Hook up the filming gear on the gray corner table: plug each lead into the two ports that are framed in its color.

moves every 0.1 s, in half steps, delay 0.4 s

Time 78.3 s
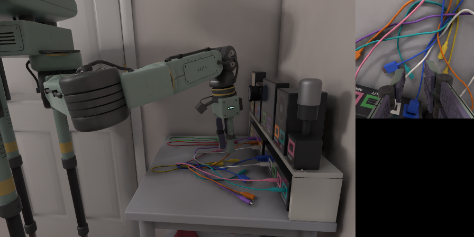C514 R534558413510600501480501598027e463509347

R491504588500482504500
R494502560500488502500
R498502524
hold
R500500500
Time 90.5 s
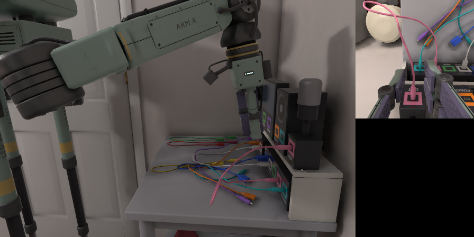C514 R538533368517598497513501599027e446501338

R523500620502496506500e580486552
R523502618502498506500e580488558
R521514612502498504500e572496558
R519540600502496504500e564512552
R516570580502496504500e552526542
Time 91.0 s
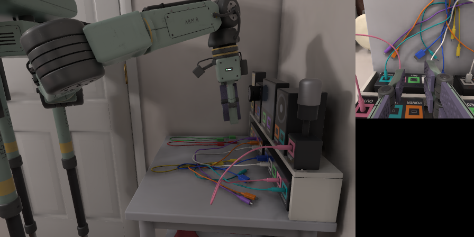C514 R533532395513599498511501599027e457493346

R510596546502498504500
R504604516
R500592502500498502500
R498562500
R498528500e498510496
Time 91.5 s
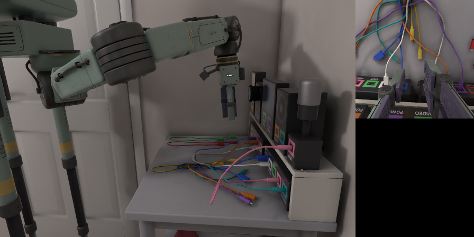C514 R539538425508600499508500600027e476493360

hold
hold
hold
R482520502502498502488
R464540506502496506500
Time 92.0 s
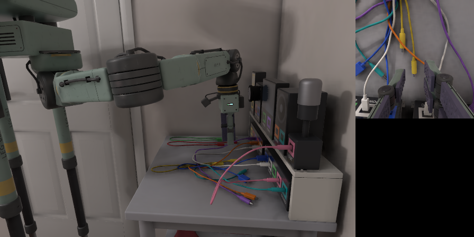C514 R539560429505600499507501600027e478504360

R458554506500496506500
R462556506500496506500e494524490
R474552504e494522492
R488542502e498518498
R496524502
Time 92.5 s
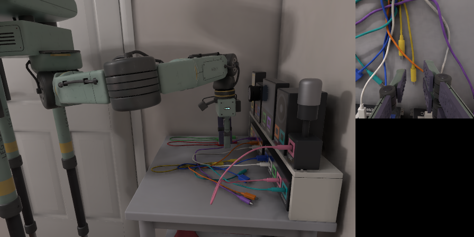C514 R536564430503600500505500600021e477506359

hold
R508496498
R516500498
R522502498
R522502498
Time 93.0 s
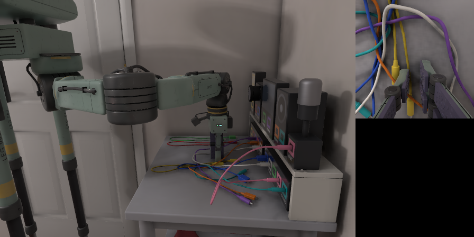C514 R530577431501600500504500600015e476512357

R520502496
R518504494
R520506494
R520506494
R516504496
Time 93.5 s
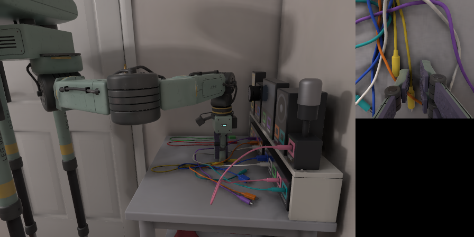C514 R534576430501600500504500600015e478512359

R512502496
R506500498500498494500
R502500500500498490500
hold
hold
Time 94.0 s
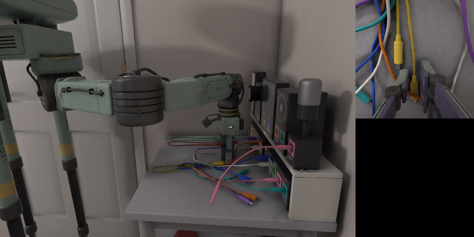C514 R539578429501600500504500600015e479513360

R500506500500502500485
hold
R500506500500500500500
hold
hold
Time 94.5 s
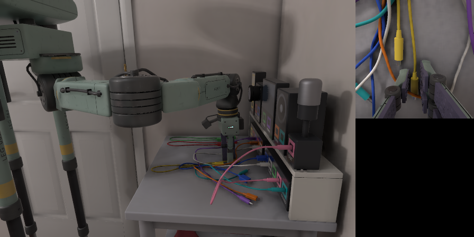C514 R539578429505600500503500600015e478513359

hold
hold
hold
R478492498
R454478498
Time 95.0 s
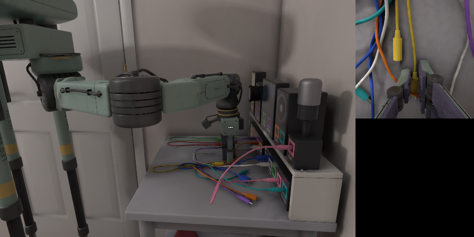C514 R539578429505600501503499600010e478513359

R434462502500502498500
R432452508e474468478
R470446530500504500500
R516442558500504498500
R546460584500504498500
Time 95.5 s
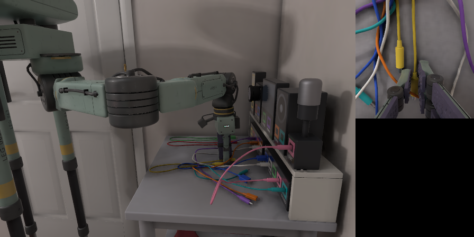C514 R535576429505600500503500600010e476512357

R557482600500506496500e572484588
R561494604500506496500e569490594
R561498602500504494500e561498596
R561502604500504494500e555500602
R561504604500504494500e547500604
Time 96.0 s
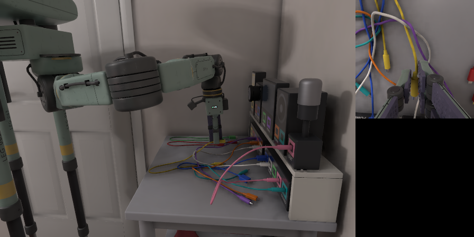C514 R531563440507600500507499600010e480505362

R567516596500504494500e539510602
R566530578500504494500e531518594
R556540550e518522566
R540540520
R522524502
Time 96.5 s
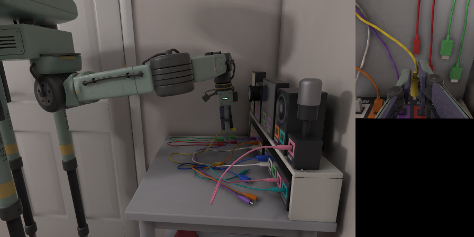C514 R547562468510599499511500599010e497504390

hold
hold
hold
hold
hold
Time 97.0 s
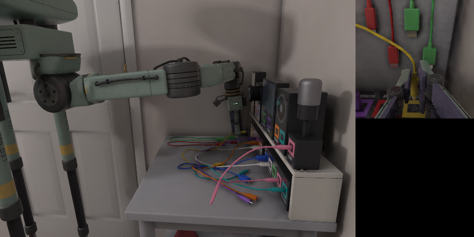C514 R560570479512599498513500599010e501509406

R500498500
R500496500
hold
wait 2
R502500500
R506500500
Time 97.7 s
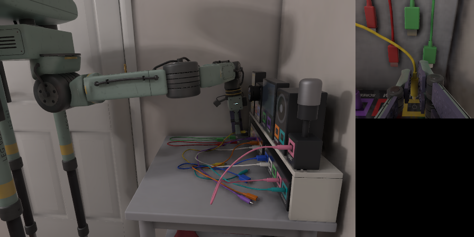C514 R560570479513599499513500599010e501509405

R510502500
R512502500500498500500
R512500500
R510500498500500498500
R510500498
R510500498
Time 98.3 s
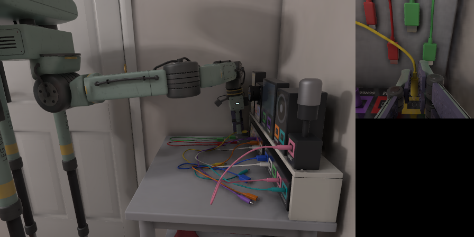C514 R561570479513599499513500599010e501509406

R510498498500500498500
R510498498500500494500
R512496498500500492500
R514494498500500492500
R516492498500500492500
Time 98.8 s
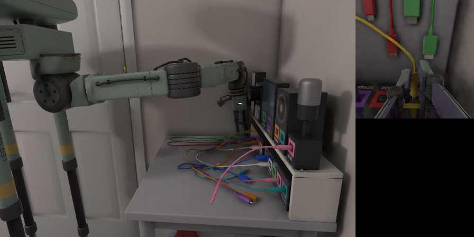C514 R564570479513599499512500599010e502509407

R520492498500500492500
R522492496
R524494496
R524494496
R500502500500500500500
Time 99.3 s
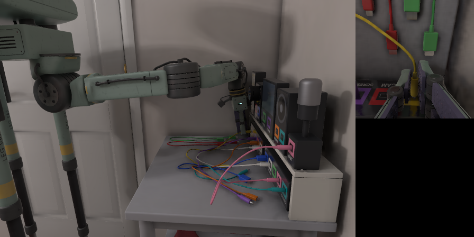C514 R565570479516599498512500599010e501509407

hold
hold
hold
hold
hold
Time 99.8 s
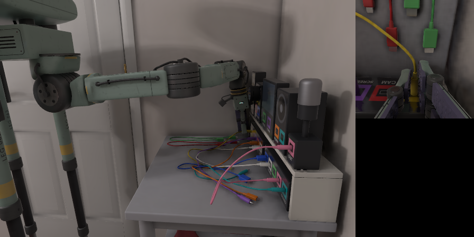C514 R566569479515599498512500599010e502509408

R502502500500500500517
hold
hold
hold
R498500500
hold
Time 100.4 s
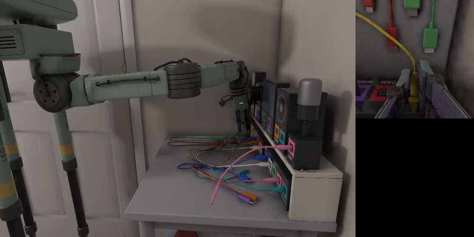C514 R566570479516599498512500599011e502510408

R496496500
R482476500
R462454500
R426456488500500502500e488470452
R392468477500500504500e482474432
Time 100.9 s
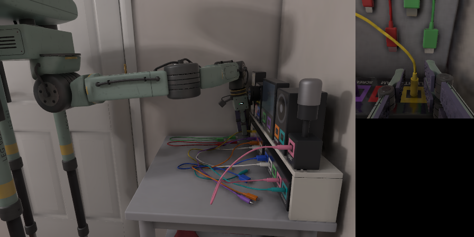C514 R566570479516599498512500599027e502510408

R380480473500502506500e478482428
R392486479500502508500e482488448
R464492512500500510500e500498502
R530498546500500510500e518504558
R516508544500502508500e516506550
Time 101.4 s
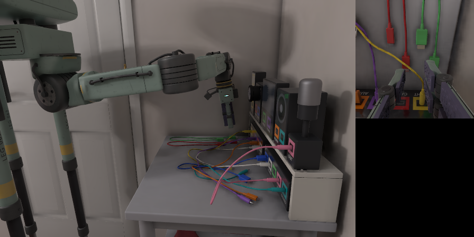C514 R551561476515599498512500599027e499504398

R470512520e504508510
R466508504e498506490
Re498500494
R498502502
hold
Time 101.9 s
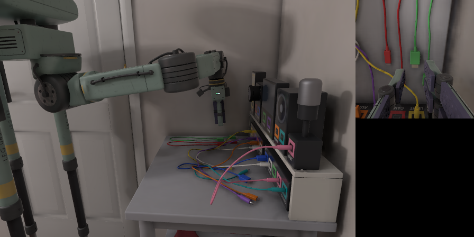C514 R540560481509600498514500599027e499503399

R500504500500500500497
R500536502500502502500
R498568504
R500574504500502500500e502534498
R500560502e500524496
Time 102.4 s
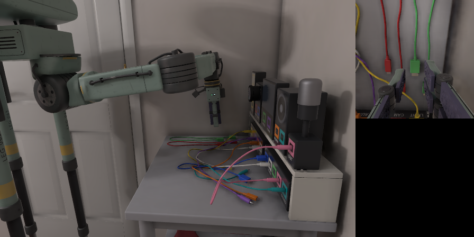C514 R537561481509600499514500599027e499504398

R500536500
R500520500
hold
hold
R500502498500502500476
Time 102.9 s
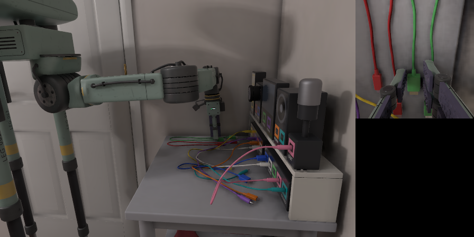C514 R537576482508600499515500599024e500511398

R500502496
R500500496500500500500
hold
hold
hold
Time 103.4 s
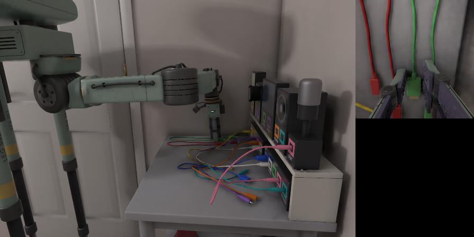C514 R537577482508600499516500599021e500512398

hold
hold
R500470494
R500440482
R502424446e484460456
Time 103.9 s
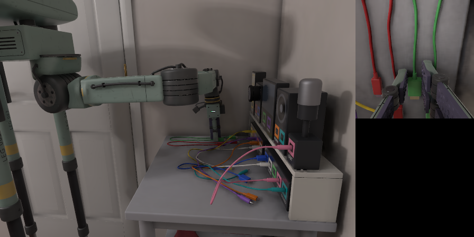C514 R537577481508600499515500599019e500512398

R505430408500500500500e470460424
R507456382500500498500e457476404
R507482368e447494396
R505496366e441502400
R505500366498498500500e437504408
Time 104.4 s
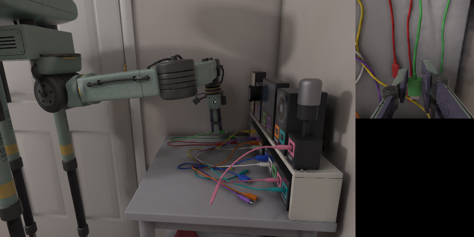C514 R537567476509600499515500599019e498507393

R507500366498498498500e434500416
R507500364498500498500e430506420
R507498364498500498500e428506428
R509502364e430504438
R515514368498500498500e438510450
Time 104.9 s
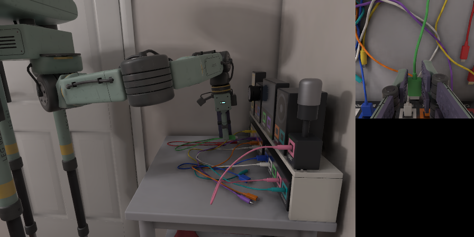C514 R539561438510599499514500599019e483505366

R521526378e448520460
R528536420e480524484
R530540464e502520500
R518528490
hold
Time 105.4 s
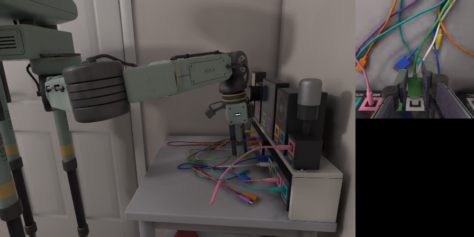C514 R542563402512599498514500599019e465507348

R500500500500500498500
R502500500
hold
R506500500
R508500500
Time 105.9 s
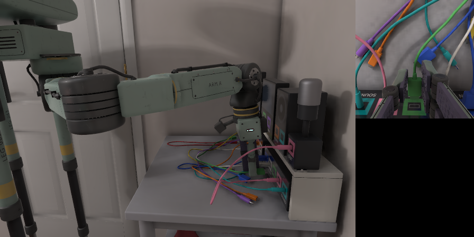C514 R546569394513599498514500599019e462511346

R510502500500502498500
R512502500
R512500498
R510500498
R510500498
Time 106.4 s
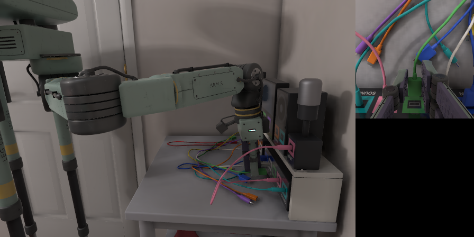C514 R548569393513599498514500599019e463511347

R510500500
R510500500500500498500
R512498498500500496500
R514496498500500494500
R518496498500500492500
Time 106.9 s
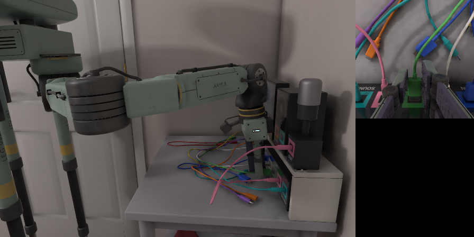C514 R551569393514599498515500599019e465512348

R520494496
R524494496
R500502500500500500500
hold
hold
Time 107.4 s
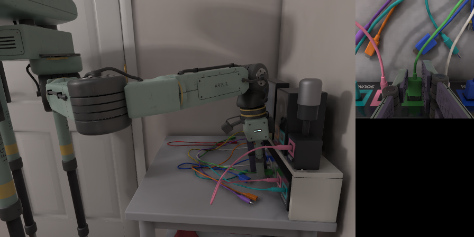C514 R551569393514599498515500599019e465512348

hold
hold
hold
R500500500500500500500
hold
hold
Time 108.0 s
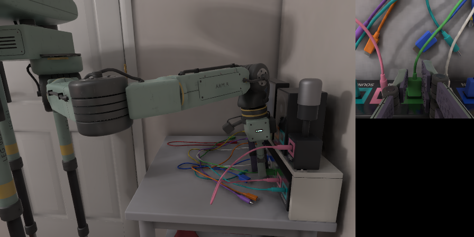C514 R552569393515599498515500599019e465512348

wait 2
R498500500500500500510
R500500500500500500508
R500500500
hold
R490488502500500502500
R472466504
R454450516500496502500
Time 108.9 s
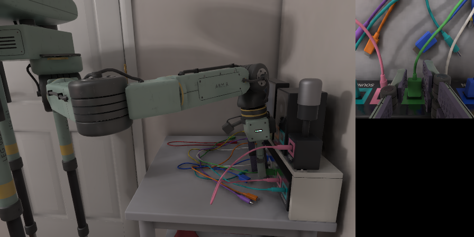C514 R552569393515599498515500599026e465512348

R438448536500490502500e476470486
R450462566500486502500e496472500
R479482596500482502500e536488526
R505498616500480504500e564494548
R515504618500478504500e570496558
